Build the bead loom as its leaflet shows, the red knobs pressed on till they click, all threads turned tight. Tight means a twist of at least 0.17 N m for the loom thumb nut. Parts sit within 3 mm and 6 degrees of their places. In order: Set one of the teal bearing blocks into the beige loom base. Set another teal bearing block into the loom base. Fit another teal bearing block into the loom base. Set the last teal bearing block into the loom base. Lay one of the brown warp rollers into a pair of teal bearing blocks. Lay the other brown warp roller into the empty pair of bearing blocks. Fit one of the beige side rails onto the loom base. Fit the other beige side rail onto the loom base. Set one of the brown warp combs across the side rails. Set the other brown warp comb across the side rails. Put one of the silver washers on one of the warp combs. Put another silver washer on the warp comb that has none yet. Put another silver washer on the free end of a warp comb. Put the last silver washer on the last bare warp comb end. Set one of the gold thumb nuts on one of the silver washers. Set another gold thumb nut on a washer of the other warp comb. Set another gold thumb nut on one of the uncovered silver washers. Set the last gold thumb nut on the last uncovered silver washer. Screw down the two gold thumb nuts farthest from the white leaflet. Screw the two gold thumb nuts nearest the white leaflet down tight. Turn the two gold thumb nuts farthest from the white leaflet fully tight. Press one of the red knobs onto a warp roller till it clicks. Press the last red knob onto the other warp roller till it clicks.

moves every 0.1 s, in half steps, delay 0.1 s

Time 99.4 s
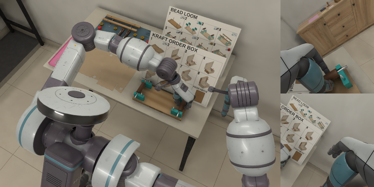C558 R582734388500600500546500589119t521486652i530630654m506630655e580745271 L541801418499600500412499547011t522466653i523423655m509444579e417733481

Li500499500
Lt500504500i499496500
Lt500507499i499490499m500501506
Lt500505500i499493500m500501505
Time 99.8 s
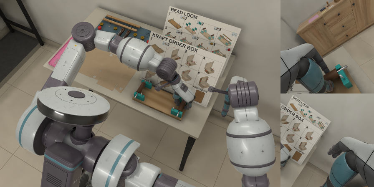C558 R582734388500600500546500589119t521486652i530630654m506630655e580745271 L541801418499600500412499547014t522467653i523421655m509444579e417733481

Lt500501500m500501509
Lt500498500m500500508
Lt500497500m500500507
L500496500m500500503
